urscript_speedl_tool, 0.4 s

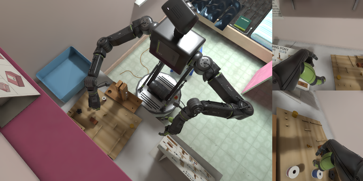R -260 1182 335, -8 100 -1, 17 0 -98, 7, tips 15 31 124, 16 62 125, 6 44 74, -10 40 66, -21 39 59. L 150 955 153, -57 82 12, 21 0 98, 43, tips 15 -7 124, 16 -87 125, 6 -44 74, -10 -40 66, -21 -39 59. Base. Camera 1261, 1 93 36, 100 -1 0

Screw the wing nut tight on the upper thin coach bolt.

speedl(in_tool([0.050, 0.130, 0.037, -0.04, -0.28, -0.46]), a=5) # right
rq_move(237) # right
set_thumb([0.000, 0.000, 0.000]) # right
set_index([0.000, 0.000, 0.000]) # right
set_middle([0.000, 0.000, 0.000]) # right
set_ring([0.000, 0.000, 0.000]) # right
set_little([0.000, 0.000, 0.000]) # right
speedl(in_tool([-0.001, -0.001, 0.000, 0.00, 0.00, 0.00]), a=5) # left
rq_move(140) # left
set_thumb([0.000, 0.000, 0.000]) # left
set_index([0.000, 0.000, 0.000]) # left
set_middle([0.000, 0.000, 0.000]) # left
set_ring([0.000, 0.000, 0.000]) # left
set_little([0.000, 0.000, 0.000]) # left
set_base([0.000, 0.000, 0.000])
